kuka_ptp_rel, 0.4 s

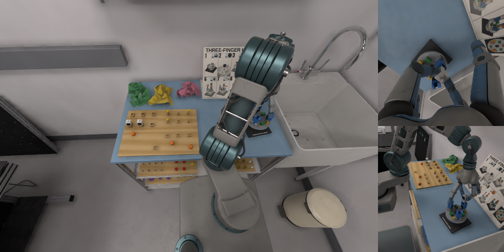R joints -17 52 16 101 11 56 35, 523 -221 169, 2 -15 -99, 16 -98 15, 19, tips 0 -18 156, 97 0 156, 0 20 156, -99 0 155. Torso joints 591. Base. Head -2 57. Camera 11 161 730, 55 -2 -83, -3 -100 0

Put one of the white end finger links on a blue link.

PTP_REL {A1 3.39, A2 -0.34, A3 2.99, A4 -3.10, A5 -6.23, A6 4.03, A7 2.36}
GRIP(4.9)
SET_middle({middle_x 0.0, middle_y -1.3, middle_z -1.1})
